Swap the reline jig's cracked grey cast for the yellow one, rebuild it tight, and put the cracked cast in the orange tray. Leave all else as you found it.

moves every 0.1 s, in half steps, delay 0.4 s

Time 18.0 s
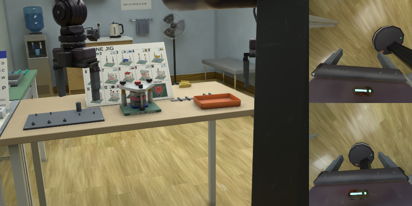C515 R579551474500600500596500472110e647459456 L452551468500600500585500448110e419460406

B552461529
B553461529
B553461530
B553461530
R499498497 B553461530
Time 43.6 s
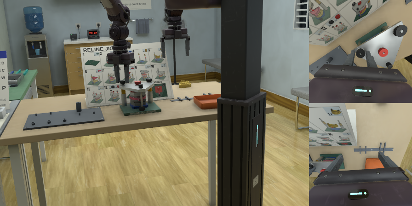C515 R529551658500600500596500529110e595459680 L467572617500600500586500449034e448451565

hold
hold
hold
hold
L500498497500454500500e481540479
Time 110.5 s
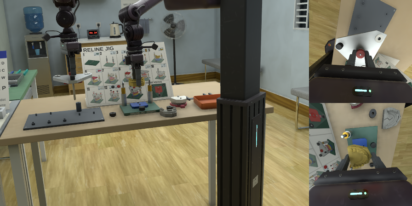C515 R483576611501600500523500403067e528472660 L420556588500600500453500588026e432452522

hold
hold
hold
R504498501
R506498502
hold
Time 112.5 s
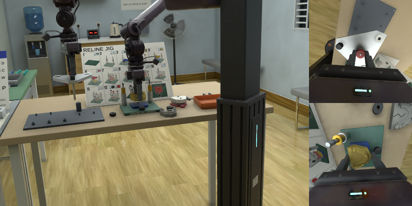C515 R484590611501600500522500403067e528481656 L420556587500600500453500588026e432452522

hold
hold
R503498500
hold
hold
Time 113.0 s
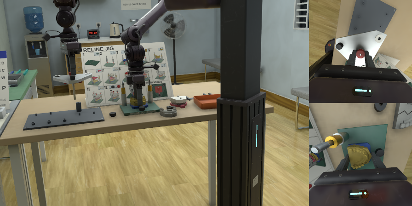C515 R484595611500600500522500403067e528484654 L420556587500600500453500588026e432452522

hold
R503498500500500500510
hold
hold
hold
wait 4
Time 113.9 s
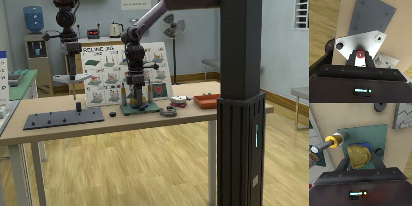C515 R484595611501600500522500402074e528484654 L420556587500600500453500588026e432452522

R504476501
R506450500
R504426498499500502500
R507410498
R508412499500496500500e500454521
R513424500500490500508e500454518
R529442503500474500500
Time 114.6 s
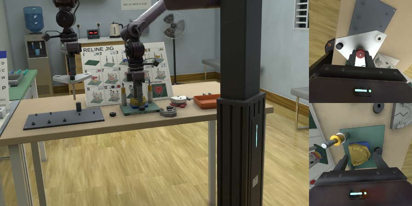C515 R484589611500600500522500403077e529482656 L420556587500600500453500588026e432452522

R549460507500456500500
R566480514500440500500
R578494516500426500500
R590504518500414500500e541474532
R595506520500408500500
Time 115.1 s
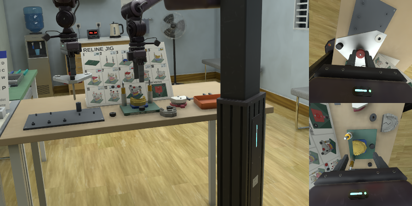C515 R487568611500600500532500405077e531470663 L420556587500600500453500588026e432452522

R594504519500408500500
R591506516500410500500
R584514516500418500500
R572526514500432500500e551510517
R548546509500454500500e545538509
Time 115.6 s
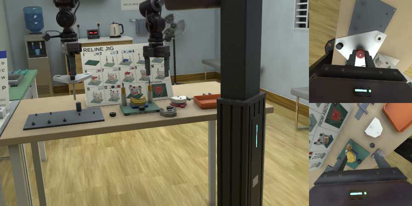C515 R508566616500600500587500452085e542463672 L420556588500600500453500588026e432452522

R527564505500474500500e536556501
R513560503500488500500e519546496
R506544500
R501522498
hold
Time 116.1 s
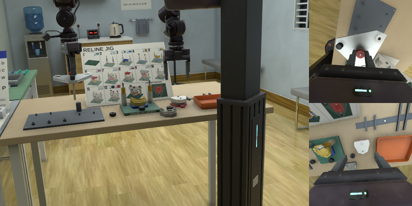C515 R528573620500600499598500518085e556465678 L420556588500600500453500588026e432452522

hold
hold
R501518498e505518497
R500538497502502501500e511538491
R501544496e505538488
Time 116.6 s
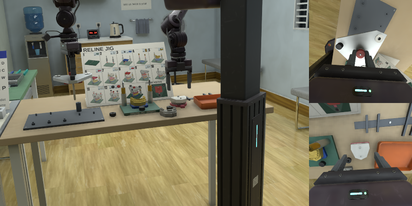C515 R530583620500600499597500523085e558472677 L420556588500600500453500588026e432452522

R503544497
R501544498
R501542498
R501536498
R503528500e502520491
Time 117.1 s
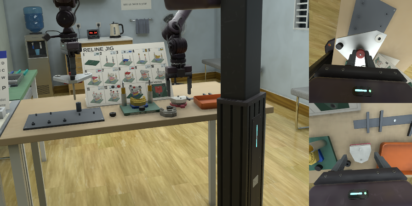C515 R529591620500600500597500523085e560478675 L420556588500600500453500588026e432452522

R503514500e505514494
R503504500500502500500
hold
R501498498500500500477
hold
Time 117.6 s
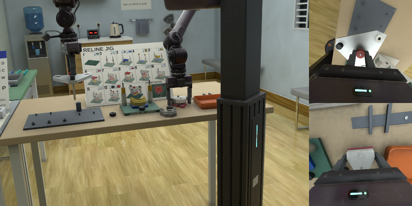C515 R529601620500600500597500523085e559485673 L420556588500600500453500588026e432452522

hold
hold
hold
hold
hold
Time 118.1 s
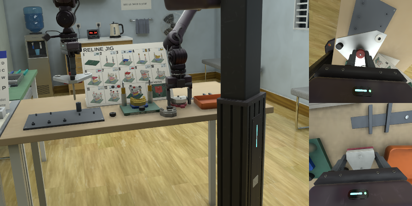C515 R529602620500600500598500522078e560485672 L420556588500600500453500588026e432452522

hold
R503474500
R500450500
R488444495
R475448489
R453456481
R434466476
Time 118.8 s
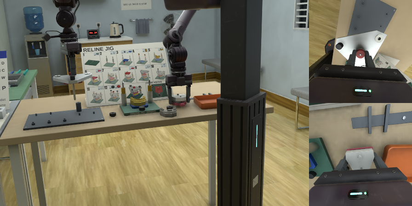C515 R529598620500600500598500522072e560484673 L420556588500600500453500588026e432452522

R415470473e425496471
R404470471e419492466
R400474473
R403478476
R418480483
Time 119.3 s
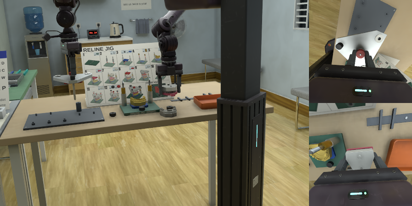C515 R516586616500600500598500522072e553481672 L420556588500600500453500588026e432452522

R436486493
R455490509
R469494521
R486508517
R496518507
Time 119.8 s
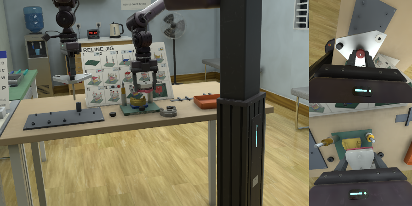C515 R490580609501600500598499522072e534480662 L420556587500600500453500588026e432452522

R502514501
hold
hold
hold
hold
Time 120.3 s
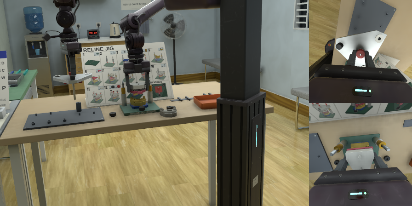C515 R484582612500600500598500522072e531480659 L420556588500600500453500588026e432452522

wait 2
R504510501
R504522501
R504522501
R504516498
R504514498
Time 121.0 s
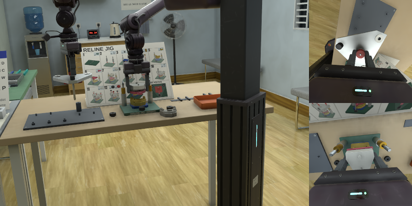C515 R484582612500600500598500522072e531480659 L420556587500600500453500588026e432452522

R503512500
R503508500
R503502500500502500500
hold
hold
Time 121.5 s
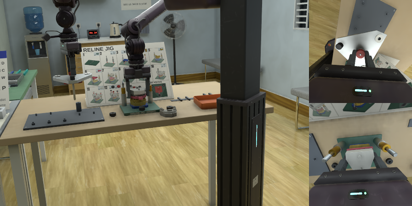C515 R484588612500600500598500522072e531483657 L420556587500600500453500588026e432452522

R504502501499500502512
hold
R504502501500500500500
hold
hold
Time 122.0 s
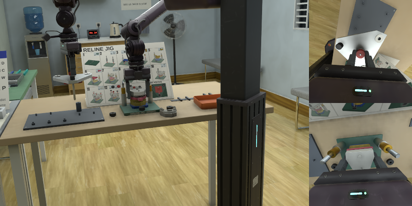C515 R484589612500600500598500521072e531483657 L420556587500600500453500588026e432452522

hold
hold
hold
R504472498
R504444498
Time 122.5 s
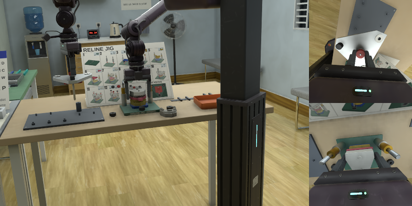C515 R484590613500600500598500522084e531484657 L420556587500600500453500588026e432452522

R503424500e496460517
R506416502500496500460e498450521 L509494502
R514418512500482500500e508454525 L529494509
R526430522500464500500e520458530 L555494518
R540448536500442500500e531454537 L580492529
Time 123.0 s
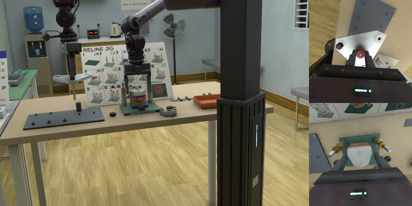C515 R484582612500600500598500521084e531481659 L420556587500600500453500588026e432452522

R552466550498424499500 L598492536
R559480558498412499500 L604492538
R563488561500404500500 L605494537498500499500
R563490561500402500500 L605494537
R562488560500402500500e566460530 L604494535e518510565
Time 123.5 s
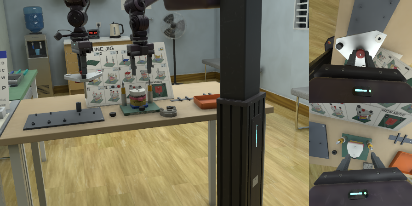C515 R490563619499600500584500554057e536468668 L433555592500600501453499588026e432452525

R562488560500400500500e570458525 L604494535e522508571
R562488560500400500500 L601494536e526508572
R563488561502400501500 L594494532
R562490560502402501500 L580496526500500500500
R557490556500406500500e583492504 L560506519
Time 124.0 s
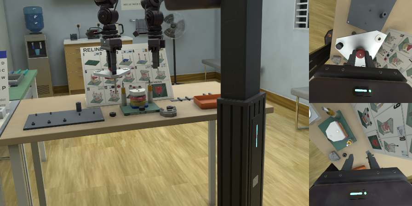C515 R507560636500600500508500600044e554457678 L462555603500600500453500588026e435455540

R552490550501414498500e581510500 L541518511
R541492538501432498500e565514497 L519528503
R528494523501454498500 L504530498
R512496510501476498500 L498518496
hold
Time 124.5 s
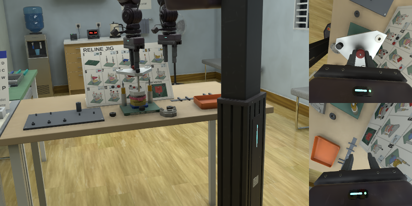C515 R523557653499600499425500566044e578450682 L483557612500600500453500588026e442459557

R501498498500500500500
R503498497
hold
hold
L500496497
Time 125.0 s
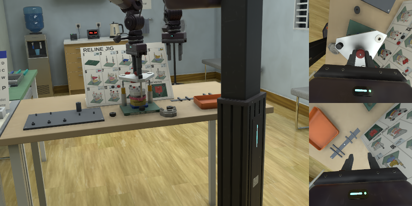C515 R528556658500600500409500541044e589451682 L484562612500600500453500588026e444462559

R498498496 L498496496
R498498493 L497498495
L498496493
L500496494
hold
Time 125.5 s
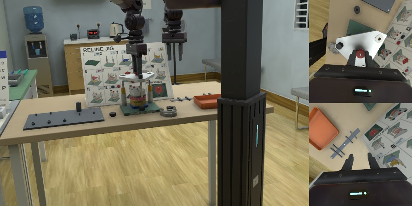C515 R528556658500600500409500542044e589451681 L485562612500600500453500588026e444462559

hold
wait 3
L500498497500498500500
L501502498502498501500
L501506498502498501500
L500506497
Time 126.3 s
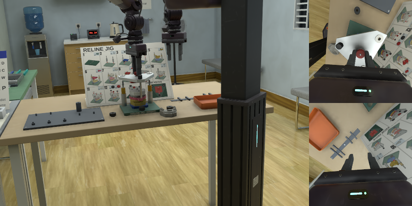C515 R528556658500600500409500542044e589451682 L484563612500600500453500588026e444462559

L498506499500498500500
L501506498
L503506497
L500506497
L500506497
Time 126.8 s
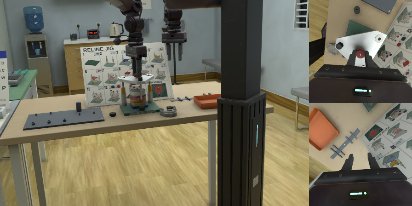C515 R528556658500600500409500542044e589451682 L484565612499600500451499587026e444464559

L500506497
L501506496
L501506496
L500506497
L500506497
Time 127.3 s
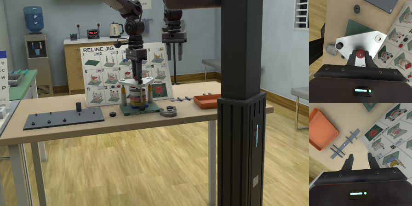C515 R528556658500600500409500542044e589451682 L484568612499600500451500587026e445466559

L500506497
L500506497
L501506496
L501506496
L503504497
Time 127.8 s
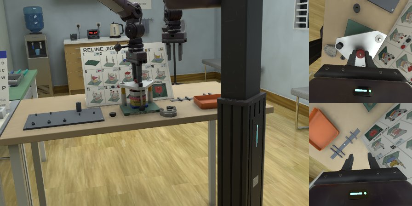C515 R528556658500600500409500542044e589451682 L484571612499600500451499587026e445467559

hold
R500500497
hold
hold
L501502498500516500500
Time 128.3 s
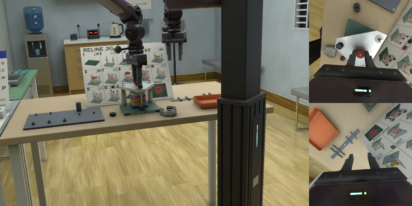C515 R528556658500600500409500542044e589451682 L484573612499600500451499587026e446469559

L501502498500532500500
L500502497500540500500
L501502498500542500500
L501502498500540500500
L501502498501538498500e504484511
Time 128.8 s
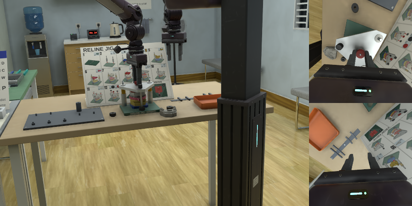C515 R528556658500600500409500542044e589452682 L484573612499600500458499591026e446468560

L501502498501530498500
L501502498500522500500
L501502498500518500500
L501502498501516498500
L501502498501516498500
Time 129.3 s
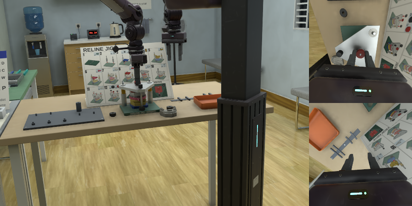C515 R528556658500600500409500542044e589452682 L484573612499600501491499600026e446465562

L501502498500516500500
L501502498500518500500
L500496497500498500500
hold
hold
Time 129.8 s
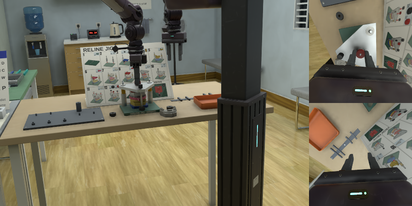C515 R528556658500600500409500542044e589452682 L484573612499600501504499600026e446463562

hold
hold
hold
L501500498500500500519
hold
